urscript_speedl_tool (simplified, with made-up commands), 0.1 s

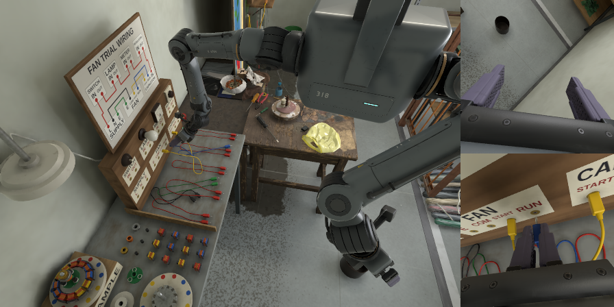R -324 941 883, -73 69 -2, 22 26 94, 12. L 322 653 205, 52 85 2, 39 -22 -89, 94. Camera 1040, -3 76 65, 100 4 0

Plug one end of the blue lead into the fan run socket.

right: speedl(in_tool([0.027, 0.002, 0.027, 0.00, 0.00, 0.00]), a=5)
right: rq_move(255)
left: speedl(in_tool([0.000, 0.000, 0.000, 0.00, 0.00, 0.00]), a=5)
left: rq_move(0)
